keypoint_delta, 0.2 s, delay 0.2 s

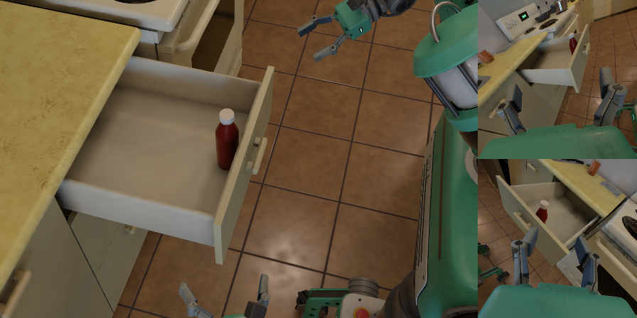R 163 879 939, -86 41 -32, -40 -14 90, 64. L -23 892 377, -21 22 95, 97 16 17, 116. Camera 1162, 0 82 58, 100 0 0

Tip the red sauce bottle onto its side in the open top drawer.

R431491451513541522530556531 L500500499500500501500500501
